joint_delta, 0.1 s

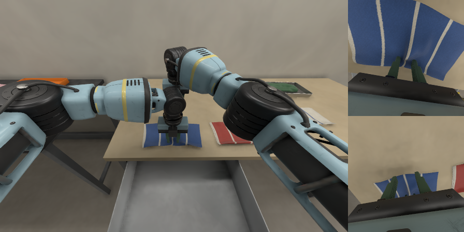R joints 121 -10 -83 27 -95 95 36, 657 -8 945, 0 1 -100, 1 -100 -1, 47. L joints 123 11 -102 87 95 -79 75, 507 4 864, 0 0 -100, -1 -100 0, 30. Torso joints 380. Base. Head 0 43. Camera 207 0 1287, 73 0 -68, 0 -100 0

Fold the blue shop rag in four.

R500499500498500500499500 L499500499500499501500496 E500501
